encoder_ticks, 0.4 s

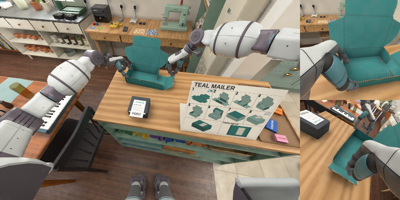R joints 99 43 -108 83 123 -53 -54, 700 -165 109, -12 -5 -99, 16 98 -7, 0, tips 19 55 151, 29 64 155, 6 67 151. L joints 50 43 -44 90 72 -53 29, 745 162 83, -14 -55 -83, -98 18 6, 44, tips 21 -14 154, 21 -102 154, 9 -54 93. Torso joints 558. Base. Head 0 56. Camera 114 0 646, 56 0 -83, 0 -100 0
3169,2537,819,2996,3451,1443,1439,0,19,55,151,29,64,155,6,67,151,2619,2540,1549,3075,2871,1446,2374,44,21,-14,154,21,-102,154,9,-54,93,558,0,0,2048,2048,2685

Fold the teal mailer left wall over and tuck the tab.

3166,2532,820,2988,3453,1441,1436,0,26,83,138,29,42,144,6,66,150,2560,2489,1636,2937,3120,1478,2172,45,21,-13,154,21,-103,155,9,-54,93,557,0,0,2048,2048,2684
